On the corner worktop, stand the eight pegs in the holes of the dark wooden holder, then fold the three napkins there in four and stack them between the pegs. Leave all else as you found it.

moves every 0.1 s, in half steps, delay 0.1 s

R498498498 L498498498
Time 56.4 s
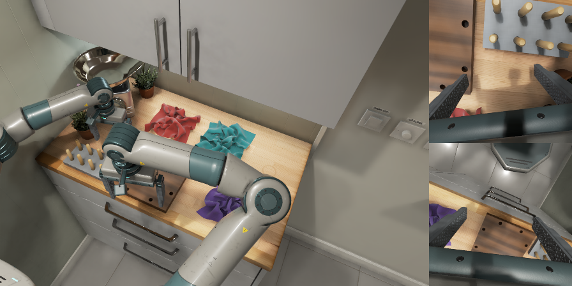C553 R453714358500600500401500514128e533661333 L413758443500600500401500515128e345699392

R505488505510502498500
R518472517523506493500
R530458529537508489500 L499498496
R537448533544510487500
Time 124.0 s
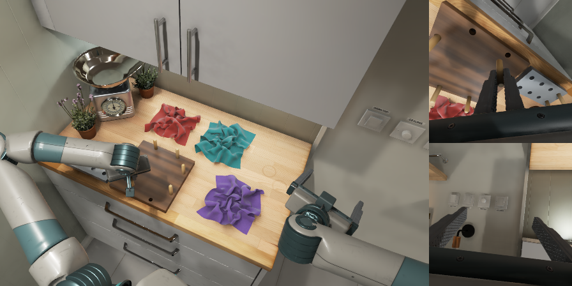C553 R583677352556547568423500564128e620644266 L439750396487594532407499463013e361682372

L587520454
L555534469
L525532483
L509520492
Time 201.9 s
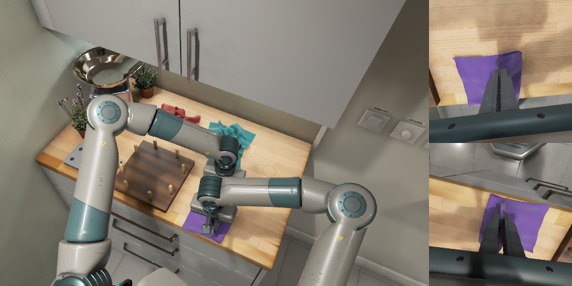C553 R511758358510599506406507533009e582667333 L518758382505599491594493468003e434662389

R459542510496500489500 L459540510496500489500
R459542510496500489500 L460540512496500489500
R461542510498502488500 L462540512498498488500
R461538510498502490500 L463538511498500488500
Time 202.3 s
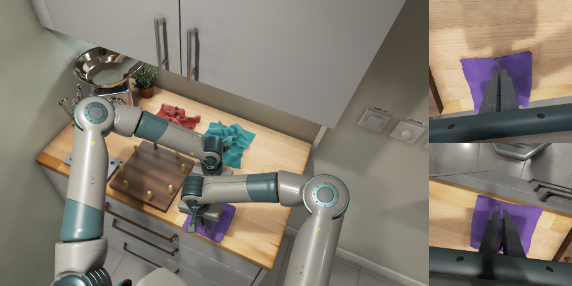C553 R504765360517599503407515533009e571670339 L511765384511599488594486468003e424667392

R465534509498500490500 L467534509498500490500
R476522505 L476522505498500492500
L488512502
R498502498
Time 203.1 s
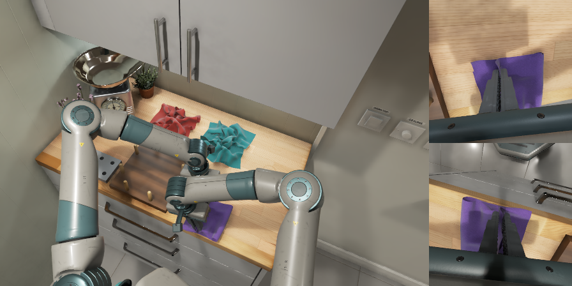C553 R498771362522597502408521533009e560674344 L505771386518598487593479469003e414674394

hold
hold
R496500499500500498500 L498500498500500498500
R488504502499502496500 L492502502499500496500
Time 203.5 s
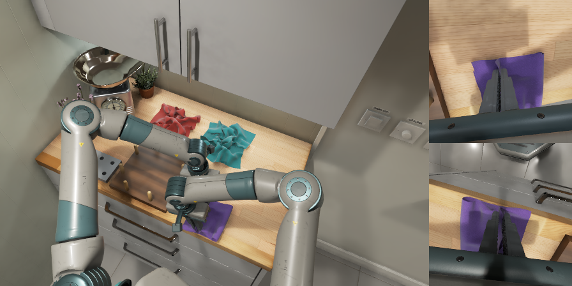C553 R498771363523597502408521533009e560674344 L505771387518598487593479469003e414674394

R483506505 L489506504499500494500
R481506506499500494500 L487506505
R486504503499500496500 L490504502499500496500
hold
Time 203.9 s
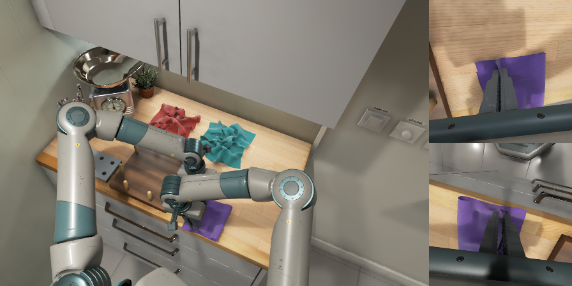C553 R495772364525597501408523533009e556675345 L503772388520597486592476469003e411675394

hold
R502498498
hold
L500498498
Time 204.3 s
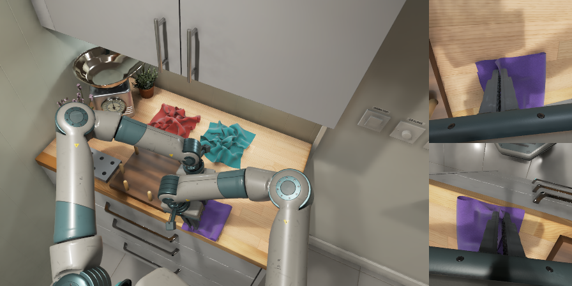C553 R495773364526597501409524533009e554675346 L503773387521597486592476469003e410676394

hold
hold
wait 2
R502498498500500500513 L502498498500500500519
hold
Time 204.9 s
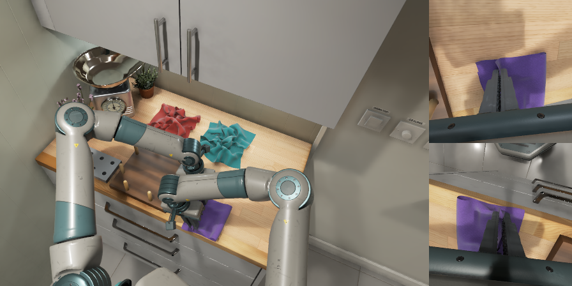C553 R495773364526597501409524533009e554675346 L503773388521597486592476469003e410676394

hold
hold
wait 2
R492498502501500504500 L490498502501500504500
R481498506502500508500 L479498506502500508500
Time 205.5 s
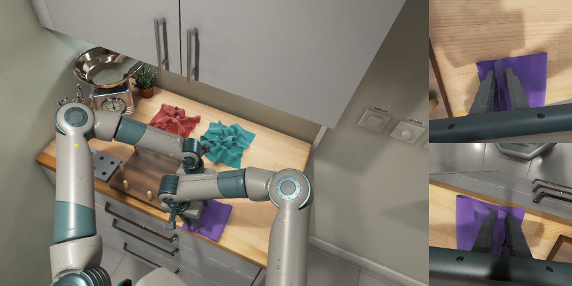C553 R495773364526597501409524533022e554675346 L503773388521597486592476469022e410676394

R471498510504500511500 L471496510504500511500
R468498512505500513500 L468496512505500513500
R468498512505498513500 L468496512505500513500e507484495
R468496512505498513500 L468496512505500515500
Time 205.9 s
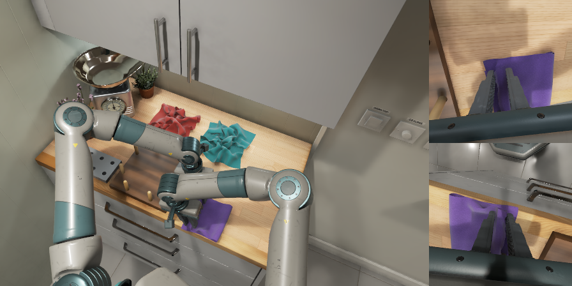C553 R491773366521598502408519533022e554676346 L499773389516598487593480469022e409675393

R468494512505498515500 L468494512505500515500
R469490510507500515505 L469490510505500515505
R477476507507502517500 L477476507505502515500
R488462502507502515507e531486490 L488462502505504515503
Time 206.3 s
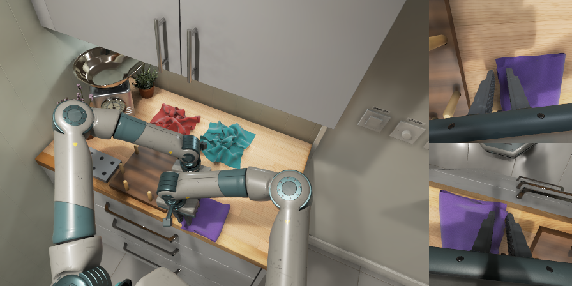C553 R486772368513599505406511533023e555678346 L494772392509599490594488468027e410672392

R498450498505502515500e540478484 L498450500507504515500
R504450497505502513500e540478484 L504450497507504515500
R504462497e530484488 L503462495504502511500
R502478498501500506500
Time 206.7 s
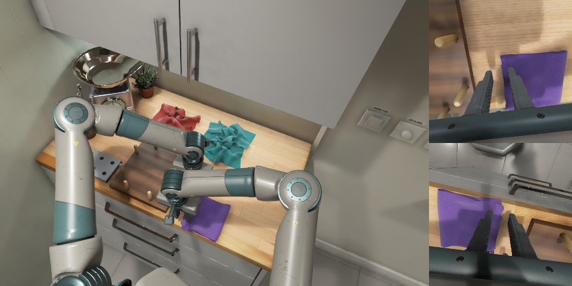C553 R484766369506600508406503534030e560674344 L492766392501600493594497466030e413666390

hold
R500496498
hold
hold
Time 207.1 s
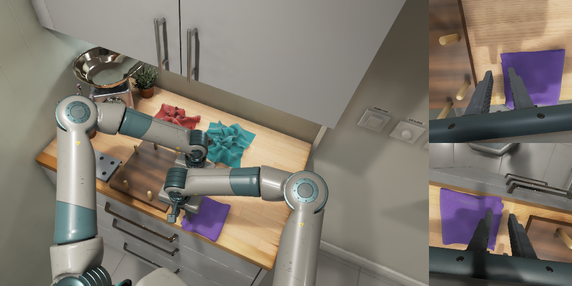C553 R484763369503600508406500534030e562673343 L492763392498600493594500466030e415664390

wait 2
L502498498
hold
R501498496
hold
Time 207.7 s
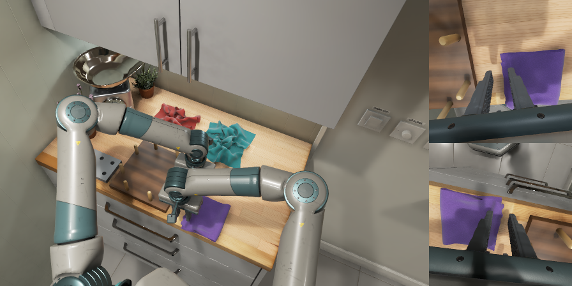C553 R485763368503600508406500534030e562673343 L492763392498600493594500466030e415664390

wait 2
R518498490 L518498490
R538498484502502500500 L539498482
R564500473 L566498471502502500500
R585500465502504500500 L586498463
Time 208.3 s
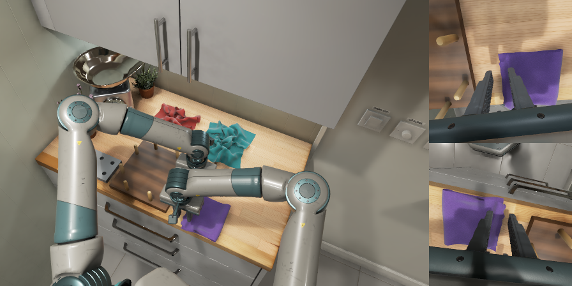C553 R486763368503600508406500534030e564673343 L494763391498600493594500466030e418664390

R598498458e591490464 L600498458502504500500
R603498455 L605498455502504500500
R600502458502502500500 L604502457e607496493
R592510461502504500500 L596508459502504498500
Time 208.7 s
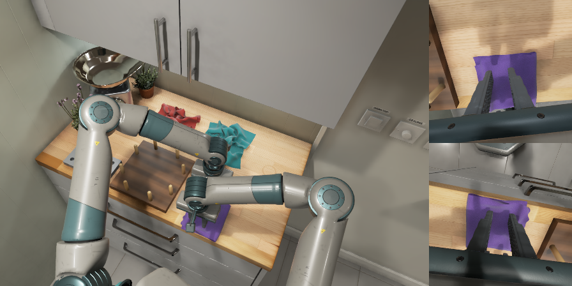C553 R500763362503599509407500536030e577671337 L509763386497600494593500464030e432663390

R573522467 L577520467
R552534475 L556532475
R530540486 L534538485
R513538493 L517538493
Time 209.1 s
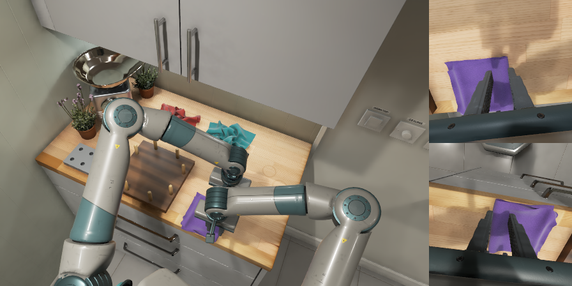C553 R513766357503599511407499537030e589672332 L522766380498600495593500463030e446664389

R504530497 L506532497
R501526496 L502526498
R499522496 L500520498
R500520498 L499520496
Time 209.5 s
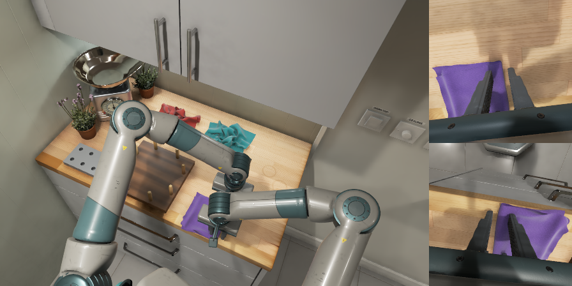C553 R515772356503599510407499537030e591676333 L524772380498600495593500463030e449667390

R500518498e495512507 L500520498
R500516498e497508505 L500518498
R500512498 L500512498
hold
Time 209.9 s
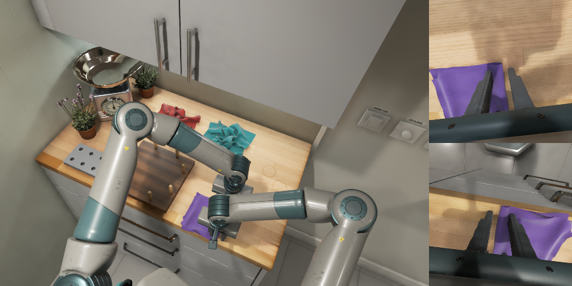C553 R515775356504599510407499537030e590678334 L524775379498600495593500463030e450669391

hold
hold
R498504498500500498493 L496504501500500500493
R494504501500500498486 L492504502500500500487
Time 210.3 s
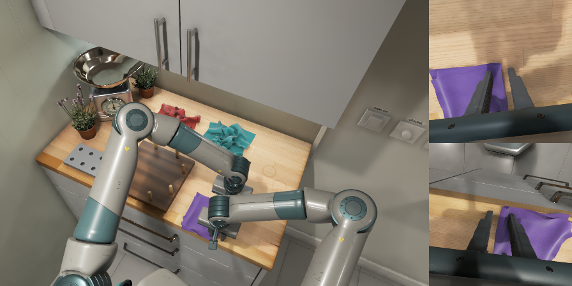C553 R515775356503599510407499537030e590678334 L524775379498600495593500463030e450669391

R492504502 L490504502
R490504502500500498493 L488504502500500500492
R490504502 L488504502
R490504502500500500495 L486504503500500500495
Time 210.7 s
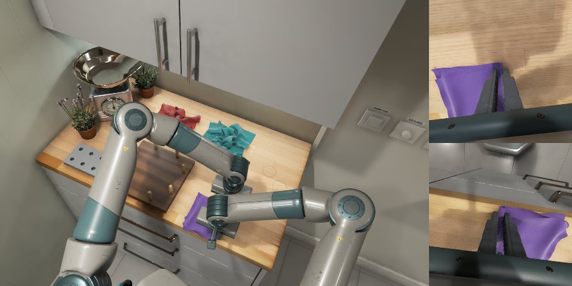C553 R514775357504599510407500537011e589678334 L524775380498600496593500463011e450669391

R490504502500500500495 L486504503498500500495
R490504502
hold
L494504499500500502500
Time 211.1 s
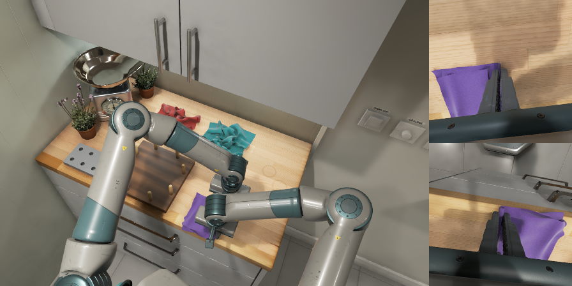C553 R513775357504599510407500537009e588678335 L522775380499600495593499463004e448669391

hold
hold
hold
R492492502 L488490502500500500500
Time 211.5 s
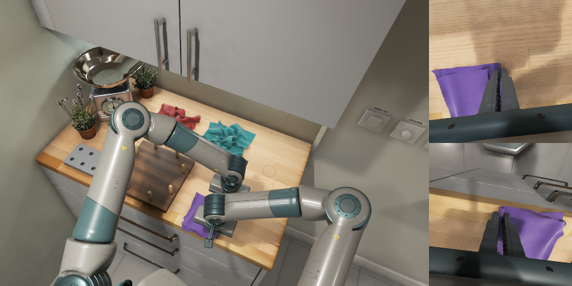C553 R512775357504599510407500537009e587678335 L522775380498600496593500463004e448669391

R485478505 L481476506
R477462509502500500500 L475462509502500500500
R473454507 L473452509
R473448507504500499500 L473448509504500499500
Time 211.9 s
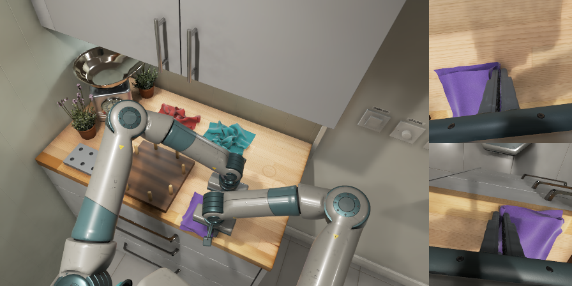C553 R511773358504599510407500537007e586677336 L520773381498600496593500463004e445667391

R473448507 L475448509504500499500
R473450509504500497500 L475450509
R475452509 L477452509504500499500
R481464506 L483464505
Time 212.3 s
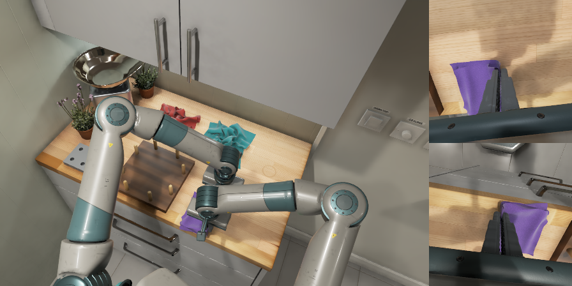C553 R507765360505599512407500537004e582672335 L516765383499600498593500463004e439663389

L488478502
hold
L500498498500500500500
hold
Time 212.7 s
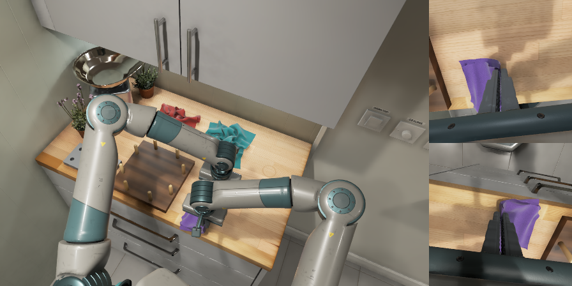C553 R504761361505599513407500538004e580669335 L513761384499600499593500463004e436660388

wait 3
L500500498
R500500498
hold
L500498498
hold
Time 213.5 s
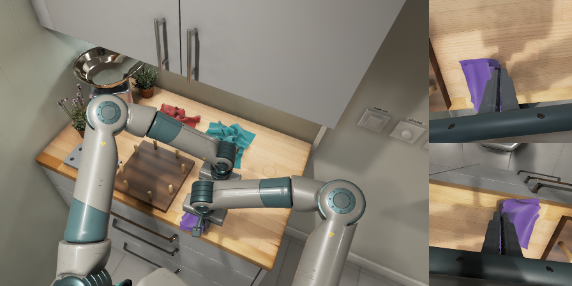C553 R504761361505599513407500537004e580669336 L513761384499600498593500463004e436661388

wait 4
R491476504502500500500e491484496 L491478504502500500500e489488494
R482456510504502499500 L482456510504502499500e473478489
R470434514506502499500 L472434516504504497500e458470484
R466426515506504499500 L469424516506504497500e452470483
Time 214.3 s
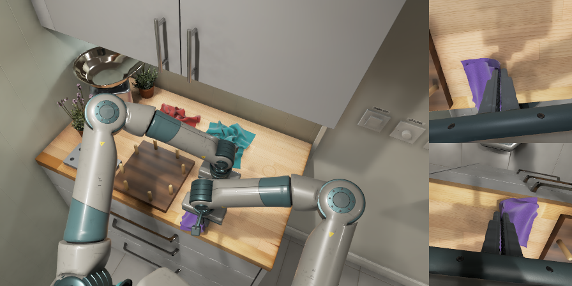C553 R503759362505599513407500538004e578667335 L512759385499600499593500463004e434659388

R467422517506504497500 L469422516506504497500e451472481
R471422518506504497500 L471420518
R474418515 L477418517506502499500
R478418512506502499500 L482416514506502499500
